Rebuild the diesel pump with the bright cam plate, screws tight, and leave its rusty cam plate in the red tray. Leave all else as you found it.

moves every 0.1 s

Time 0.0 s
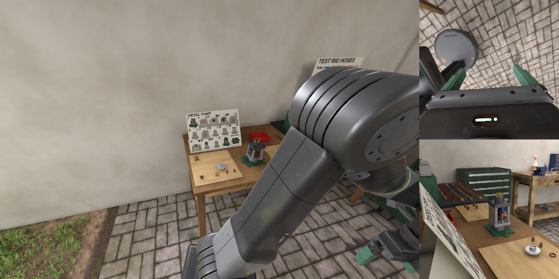C533 R618628286500600500599500487110e540518290

R499499500
B503498500
B510494500
B520487500
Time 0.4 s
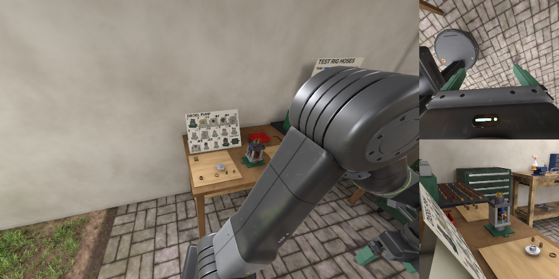C533 R619628288500600500599500487110e541519292

R500501503 B529481500
B538476500
B544472500
B549468500
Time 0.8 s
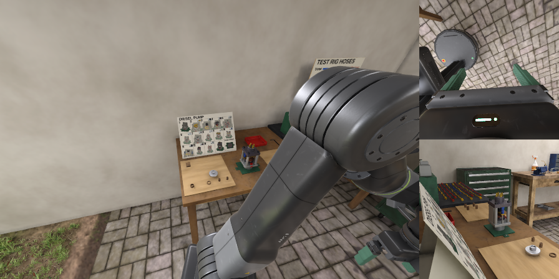C534 R622628291500600500599500488110e543518292

B552466500
B554466500
B553467500
B550468500
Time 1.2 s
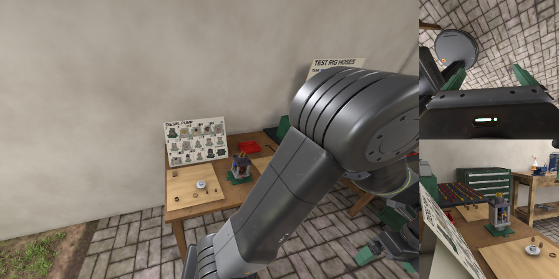C534 R621629286500600500599500488110e542520287

B546471500
R499499499 B540475500
B532479500
B523485500
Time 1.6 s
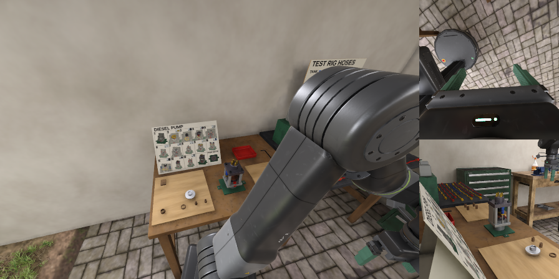C533 R620628288500600500599500487110e541518291

B514491500
hold
hold
hold
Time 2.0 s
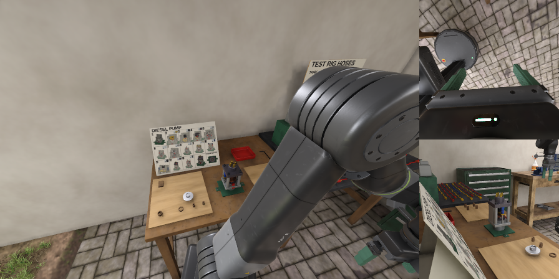C534 R619631285500600500599500488110e542521288

hold
hold
hold
hold
R496499506
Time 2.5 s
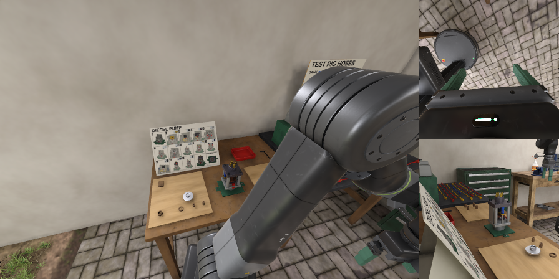C534 R620631285500600500599500488110e542521289

R493499513
R488498525
R484497536
R480497544
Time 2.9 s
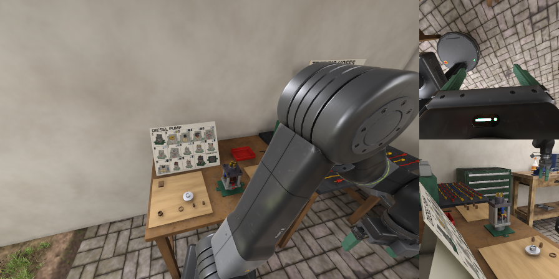C534 R615630295500600500599500488110e538520291

R478497548
R478496550
R477497550
R477497549
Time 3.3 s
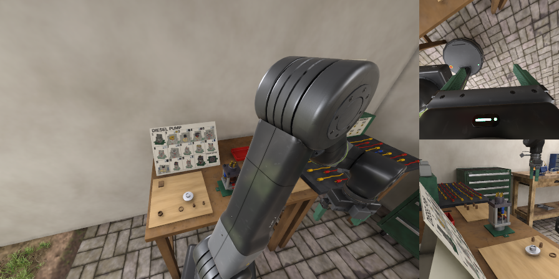C534 R607629314500600499599500488110e531519296

R476496549
R474497548501499500500
R472497547501498500500
R469498545501497500500
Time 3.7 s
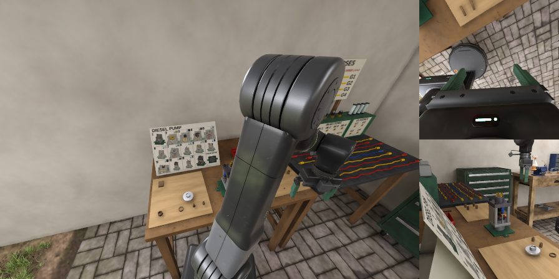C534 R594628338500600500599499489110e527518300

R466498543500497500500
R463499540500496501500
R461499538501495501500
R458499535501493500500
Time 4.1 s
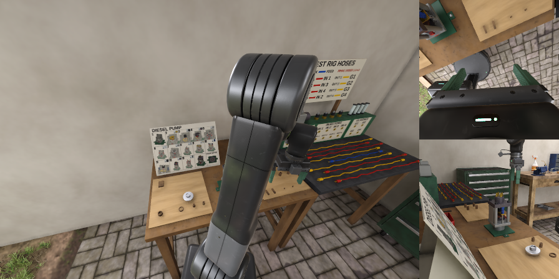C534 R579627356500600499600500495110e522518303

R455500532501493500500
R454500529501492501500
R453500528500491501500
R452500527500492501500
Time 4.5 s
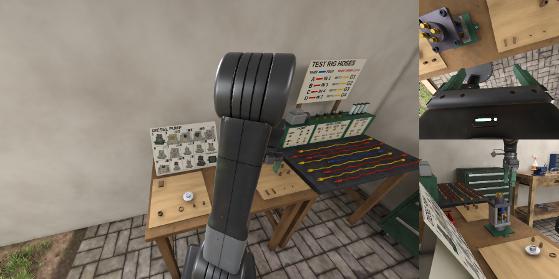C534 R561628368501600500600499506110e516518305

R453501527501492501500
R455501525501492500500
R457500524500492500500
R464500520500493501500
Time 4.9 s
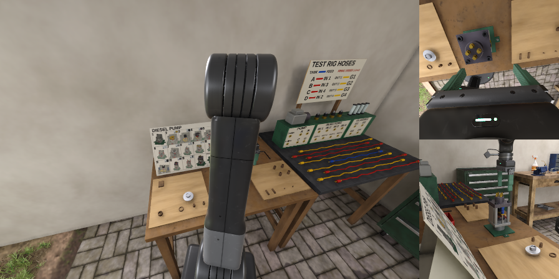C533 R539622384501600500598499519110e512513311

R473501516500495501500
R482500510501497501500
R489500505501498501500
R495499502
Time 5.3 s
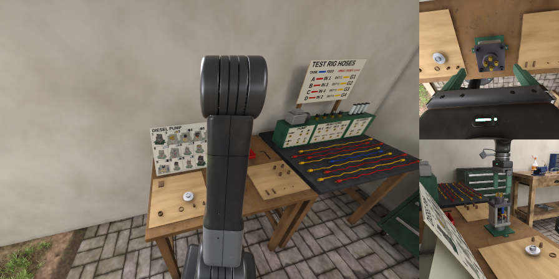C533 R530623389500600500597500524110e510514314

hold
R500500499500500500500
R500500499
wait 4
R500499499
R500499498
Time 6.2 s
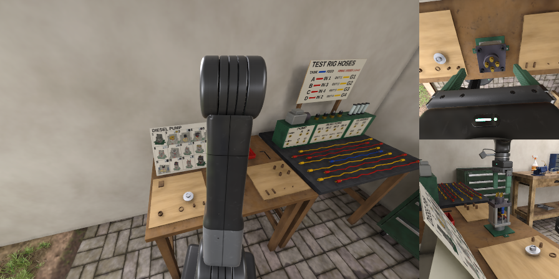C533 R530623389500600500597500524110e509514314

hold
hold
hold
R501500499500505500460
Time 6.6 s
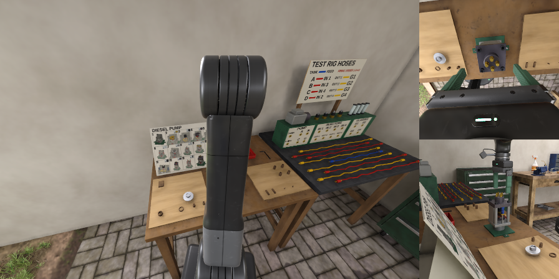C533 R530623389500600500597500524110e509514314

R502500499500513500460
R503499498500524500460
R504499498500534500460
R505500497500541500460
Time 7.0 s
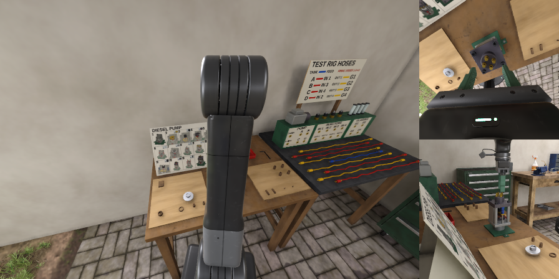C533 R532623389500600500598500481049e510513314

R506500497500546500460
R507500497500548500500
R507500497500548500500
R506500496500549500500
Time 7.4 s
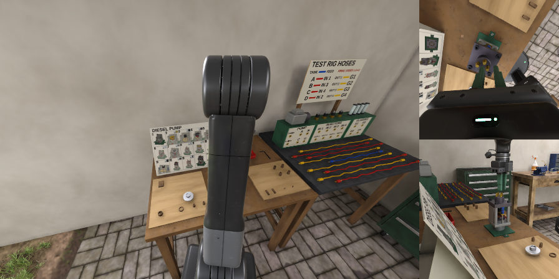C533 R535623387500600500560500420020e511514314

R506499496500549500500
R506499497500548500500
R506500497500548500500
R507500497500549499500
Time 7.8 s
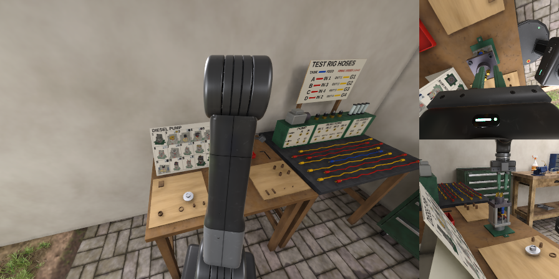C533 R537623386500600500489500401020e511513313

R507500497500549499500
R506500497501548500500
R506500497501547500500
R505501497500541500500
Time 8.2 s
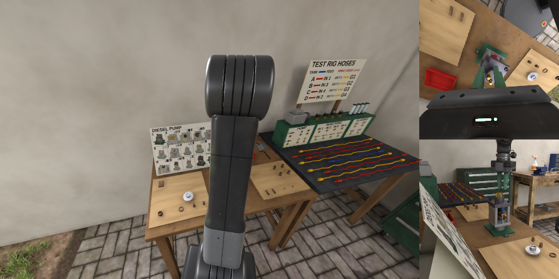C533 R540623385500600500431500428020e512513313

R504503498500535500500
R502512499500529500500
R501520499500522500500
R500522499500515500500
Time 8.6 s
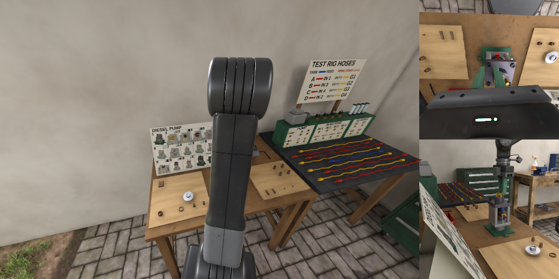C533 R541628385500600500406500465020e513514316

R500519499500509500500
R499514499
R499510499
R500505499
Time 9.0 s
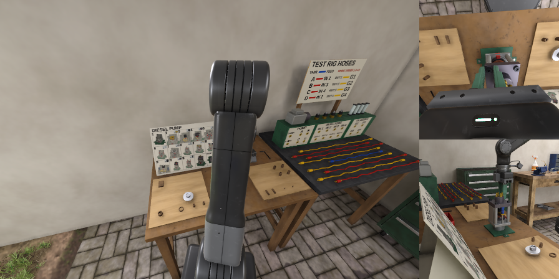C534 R540641382500600500404500472020e513521318

hold
hold
hold
R499499499500500500480
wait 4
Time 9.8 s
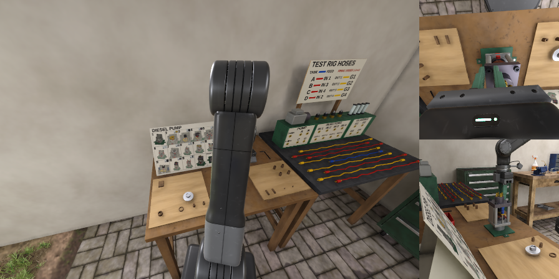C534 R540641382500600500404500472020e513522318

hold
hold
hold
R500500499500488500500
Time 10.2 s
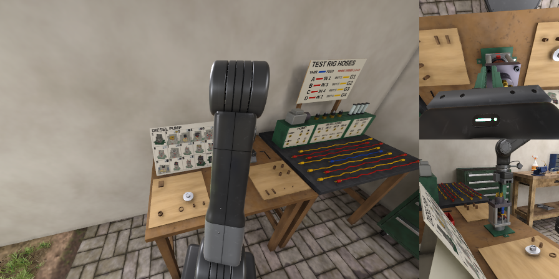C534 R540641382500600500405500470012e513522318

R500499499500466500500
R500499499500451500500
R500499499500446500500
R499499499500446500500
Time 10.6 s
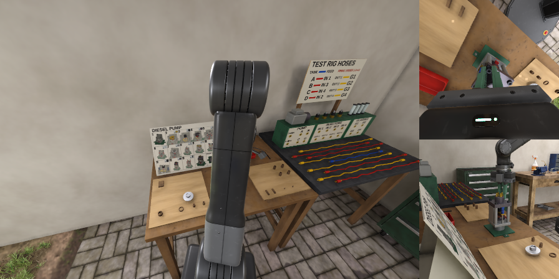C534 R540641382500600500450500413012e513522318

R499499499500447500500
R499499499500446500500
R499499499500446500500
R499499499500446500500
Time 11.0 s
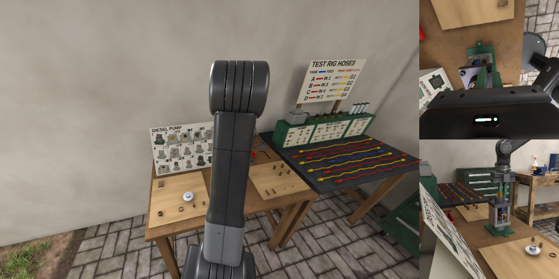C534 R540641382501600500530500405012e513521318

R499499499500446500500
R499499499500446500500
R499499499500447500500
R499499499500447500500
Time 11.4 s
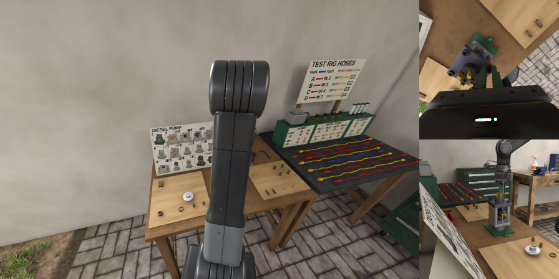C534 R540641382500600501591500458012e513521317

R499499499499446500500
R500499499499446500500
R500499498500446500500
R500499498500446500500
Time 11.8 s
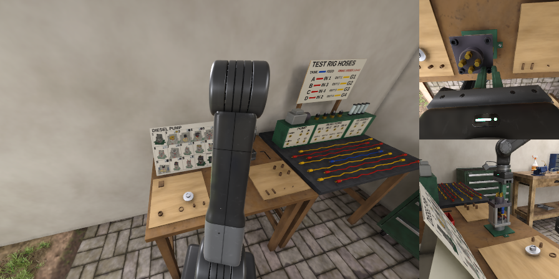C533 R541635385500600500593500538012e514516320

R500499499500446500500
R500499499500446500500
R500499499500447500500
R500499499500447500500
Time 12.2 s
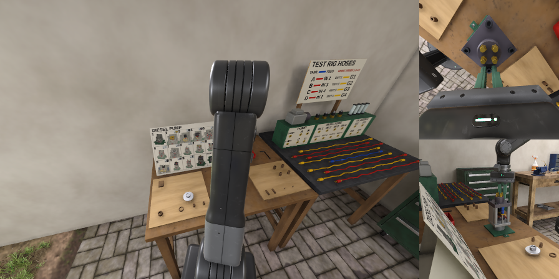C533 R541635385500600500544500590012e514516321

R500499499500446500500
R500499499500446500500
R500499499500446500500
R500499499500446500500
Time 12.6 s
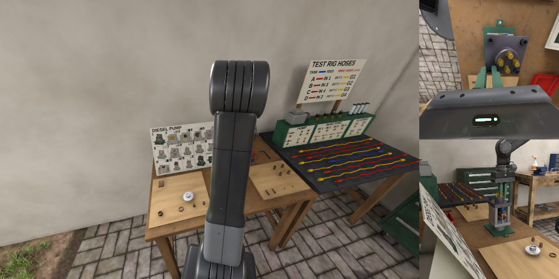C533 R541635385500600500454500589012e514516321

R500499499500446500500
R500499499501459500515
R500499499501481500508
hold
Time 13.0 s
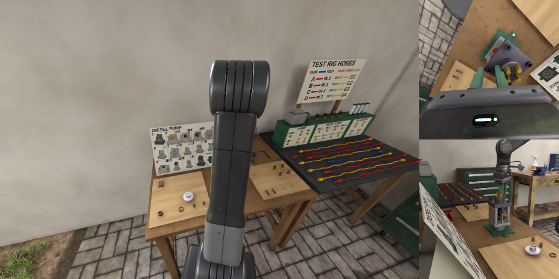C533 R541635385500600500418500558026e514516320

hold
R500500500500500500500
hold
R500500499500513500500
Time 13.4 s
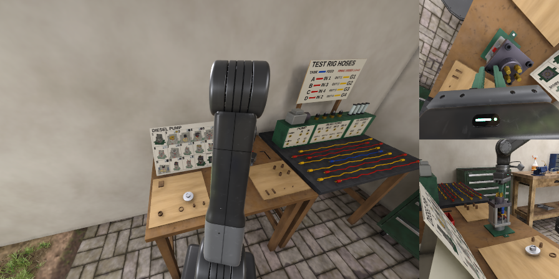C534 R540641382500600500419500559020e514521318

R499499499500535500500
R499499499500549500500
R500500499500553500500
R500500499500554500500
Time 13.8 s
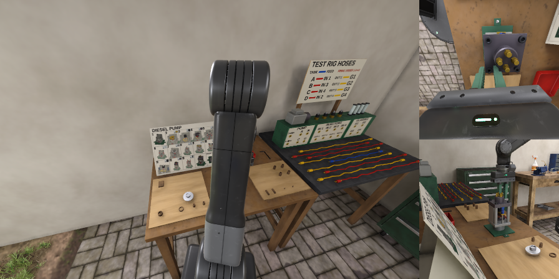C533 R541635385500600500480500598020e514516320

R500499499500554500500
R500499499500553500500
R500500499500553500500
R499500500500554500500
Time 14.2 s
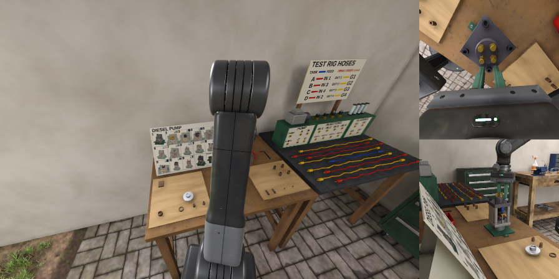C533 R541635385500600500559500581020e514516320

R499499500500554500500
R500499499500554500500
R500500499500554500500
R500500499500554500500
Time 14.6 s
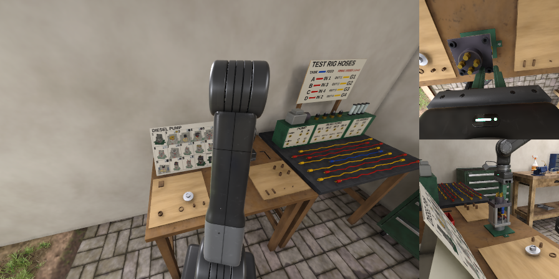C533 R541635385500600500599500511020e514516321

R500499499500554500500
R500499499500553500500
R500499499501553500500
R500500500501554500500
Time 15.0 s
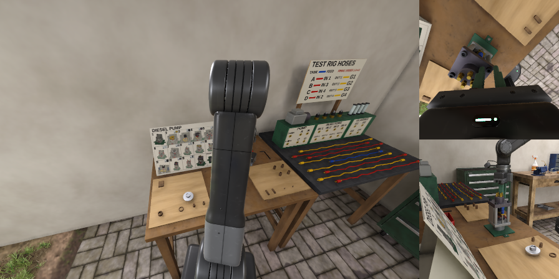C534 R540641382501600500576500435020e513521317

R499500499500554500500
R499500499500554500500
R500499499500554500500
R500499499500554500500
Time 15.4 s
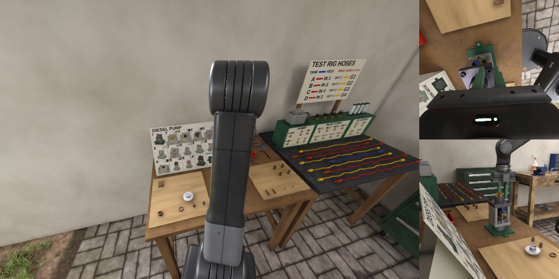C533 R541635385500600499501499400020e514516321

R500500500501554500500
R500500500501553500500
R500499499500553500500
R499499499500554500500
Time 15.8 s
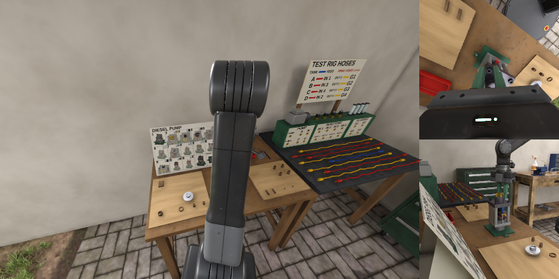C534 R540641382500600499428500431020e513521318

R499500499501554500500
R500500499501541500500
R500499499500519500500
R500499499500505500500
